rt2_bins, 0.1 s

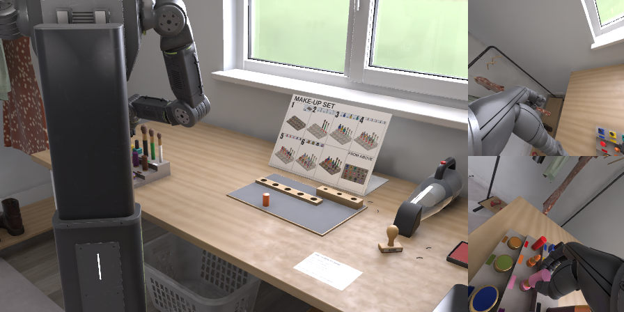R 478 -40 869, 1 -1 -100, 93 38 1, 15, tips 12 25 104, 20 53 105, 5 52 106, -8 36 48, -18 35 43. L 546 31 1351, 0 0 -100, -100 0 0, 81, tips 13 10 103, 18 -89 104, 3 -90 105, -11 -90 102, -24 -88 86. Base. Camera -1330 -223 1511, 92 -12 -36, -13 -99 0

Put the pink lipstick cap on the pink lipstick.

0 128 128 127 128 128 128 255 128 128 128 128 128 128 128 128 128 128 128 128 128 128 128 128 128 128 128 128 128 0 128 128 128 128 128 128 128 128 128 128 128 128 128 128 128 128 128 128
